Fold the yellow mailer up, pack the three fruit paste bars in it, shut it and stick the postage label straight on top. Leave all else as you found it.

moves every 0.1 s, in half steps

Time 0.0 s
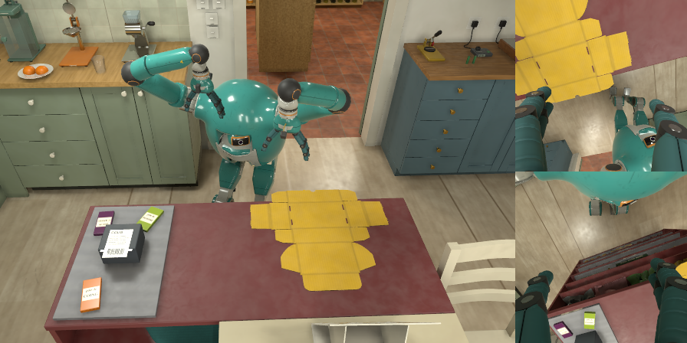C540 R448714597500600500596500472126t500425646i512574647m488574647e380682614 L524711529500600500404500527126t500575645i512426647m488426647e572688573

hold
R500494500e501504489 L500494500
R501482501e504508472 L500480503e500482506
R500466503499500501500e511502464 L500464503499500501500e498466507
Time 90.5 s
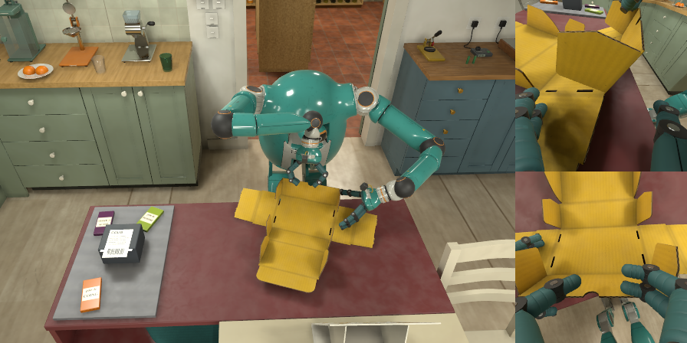C540 R541745524495593462403505525046t500468630i512532631m488531631e472690537 L575765515414550507505494600126t500580643i512414641m488419643e671739571

R395476505518484481500t500494506i500498499m500499500
R387494502520484480500t500497501
R388512501519484483500t500501497i500500499m500499499
R397536498518486484500t500508495i500496498m500495498
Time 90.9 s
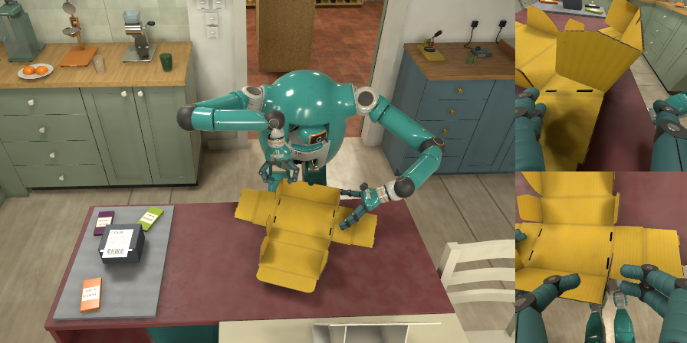C540 R518745525512596476402516515046t500467632i512530631m488530631e441693553 L575765515414550507505494600126t500580644i512414641m488418643e671739571

R401554497517486483500t500502497i500499499m500499499
R404562497517486483500t500503498i500496499m500497499
R414570496518488487500t500499499i500501501m500503501
R434584495519492497500
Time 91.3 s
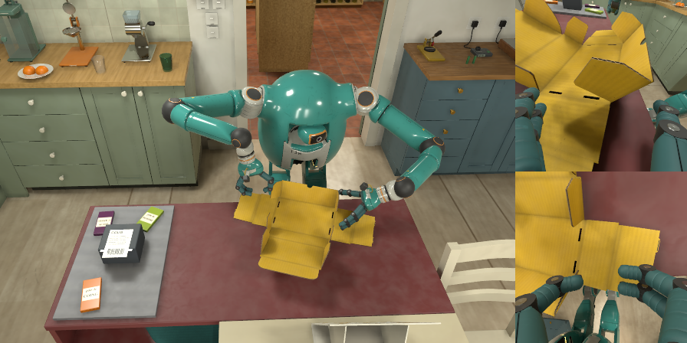C540 R501756525524596489404525509040t500470630i512528630m488527630e424699572 L575765515414550507505494600126t500580644i512414641m488418643e671739571

R456586493515496505500i500502501
R475570496511498506500m500501500
R486544496505500506500
R494520500
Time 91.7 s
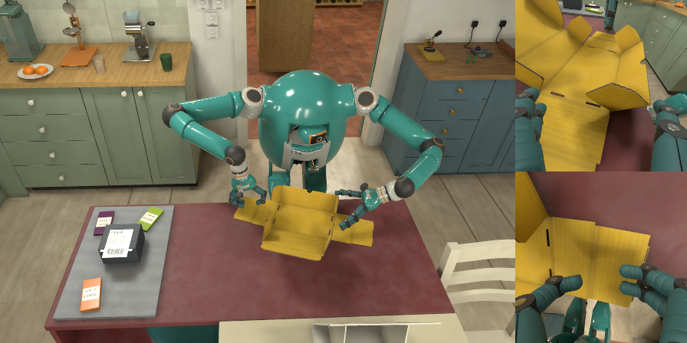C540 R494771524521598498403521509043t500469629i512529631m488530631e423704572 L575765515414550507505494600126t500580644i512414641m488418643e671739571

R500504500501500501500
hold
hold
hold
R500502500
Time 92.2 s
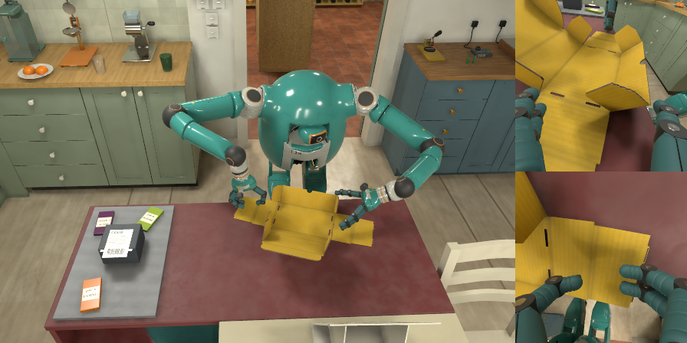C540 R494771524521598498403521509043t500469629i512529631m488530631e424704571 L575765515414550507505494600126t500580644i512414641m488418643e671739571

L500500503
L498500504
L500500503
hold
hold
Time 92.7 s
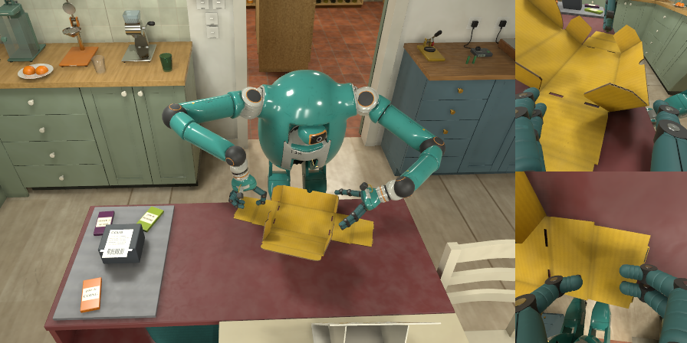C540 R494771524521598498403521509043t500469629i512529631m488530631e424704571 L575765515414550507505494600126t500580644i512414641m488418643e671739571

R511462503492512500500t500499500i500501500m500501500 L509492498501502499500
R524424506482522500500t500495506i500510510m500509510 L519484494
R535410506477526501500t500488514i500517516m500516516 L524478494501504499500
R544418504480524504500t500479515i500521514m500521514e518468481 L524480494503504497500
